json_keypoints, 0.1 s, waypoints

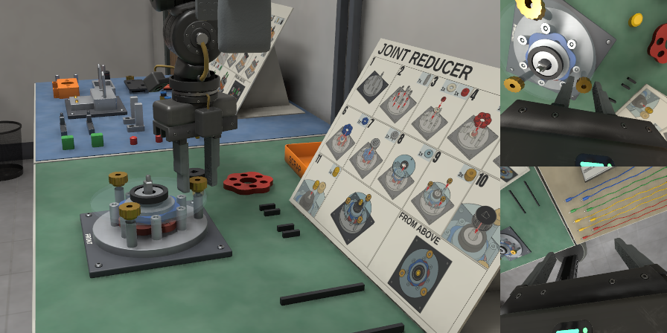R 517 -350 370, 0 0 -100, 0 -100 0, 110. L 536 162 81, 0 0 -100, 90 45 0, 36. Base. Camera 480 -656 398, 15 93 -34, 99 -16 1
{"right": {"points": [516.9, -350.5, 490.3, 516.8, -285.5, 370.3, 516.8, -415.5, 370.3]}, "left": {"points": [535.6, 162.5, 201.5, 560.7, 174.9, 81.5, 510.8, 150.1, 81.5]}, "base": [0.0, 0.0, 0.000]}

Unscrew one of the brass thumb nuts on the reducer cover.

{"right": {"points": [516.7, -350.5, 489.8, 516.6, -285.5, 369.9, 516.6, -415.5, 369.8]}, "left": {"points": [536.0, 162.3, 200.9, 563.4, 167.4, 80.9, 508.7, 157.1, 80.9]}}
